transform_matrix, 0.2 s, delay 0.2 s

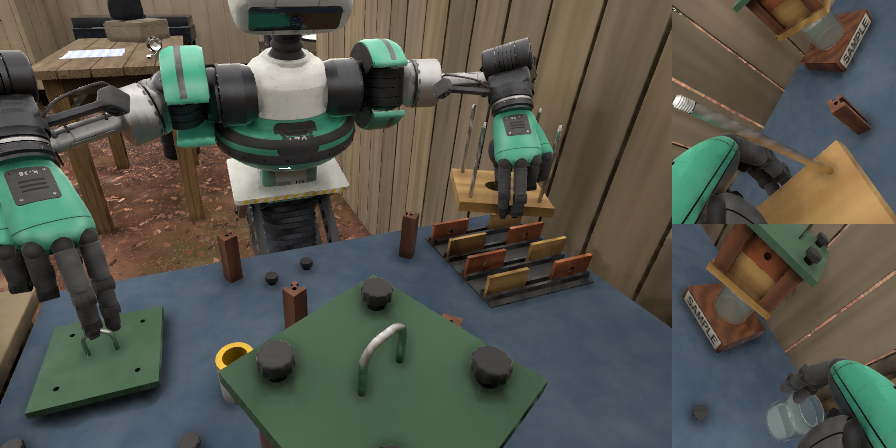R 564 -319 237, 3 -6 -100, 91 42 0, 90, tips 15 -6 125, 24 100 126, 6 99 125, -10 40 66, -21 39 60. L 482 256 213, 7 14 -99, -90 43 -1, 43, tips 16 -15 124, 24 -73 125, 7 -73 125, -11 -43 56, -22 -42 51. Base. Camera 945 -173 513, -82 26 -51, 30 95 0
right matrix: -0.417 0.908 0.030 0.564 0.906 0.418 -0.062 -0.319 -0.068 0.001 -0.998 0.237; gripper: 0.090; thumb: 0.015 -0.006 0.125; index: 0.024 0.100 0.126; middle: 0.006 0.099 0.125; ring: -0.010 0.040 0.066; little: -0.021 0.039 0.060
left matrix: -0.423 -0.903 0.075 0.482 -0.892 0.430 0.140 0.256 -0.158 -0.007 -0.987 0.213; gripper: 0.043; thumb: 0.016 -0.015 0.124; index: 0.024 -0.073 0.125; middle: 0.007 -0.073 0.125; ring: -0.011 -0.043 0.056; little: -0.022 -0.042 0.051
base: 0.000 0.000 0.000

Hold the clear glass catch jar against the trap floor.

right matrix: -0.085 0.996 0.011 0.652 0.995 0.086 -0.043 -0.342 -0.043 0.007 -0.999 0.204; thumb: 0.015 -0.005 0.125; index: 0.024 0.099 0.125; ring: -0.010 0.041 0.066
left matrix: -0.650 -0.753 0.104 0.451 -0.744 0.658 0.116 0.330 -0.155 -0.002 -0.988 0.256; gripper: 0.028; thumb: 0.018 -0.051 0.114; index: 0.021 -0.055 0.120; middle: 0.006 -0.056 0.120; ring: -0.011 -0.043 0.055
